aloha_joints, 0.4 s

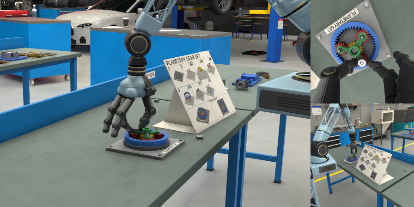R joints -28 36 9 114 -10 30 -24, 550 341 928, 0 0 -100, 38 92 1, 22, tips 0 -25 176, 30 95 176, 0 21 178, -30 95 176. Torso joints 566. Camera -344 1546 1351, 55 -81 -22, -82 -56 3
[-0.483, 0.635, 0.153, 1.995, -0.183, 0.518, -0.412, 0.15, 0.000, -0.025, 0.176, 0.030, 0.095, 0.176, 0.000, 0.021, 0.178, -0.030, 0.095, 0.176, 0.566]

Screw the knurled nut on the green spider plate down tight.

[-0.329, 0.664, 0.353, 1.992, -0.426, 0.555, -1.040, 0.23, 0.000, -0.030, 0.176, 0.030, 0.121, 0.160, 0.000, 0.028, 0.178, -0.030, 0.121, 0.160, 0.566]
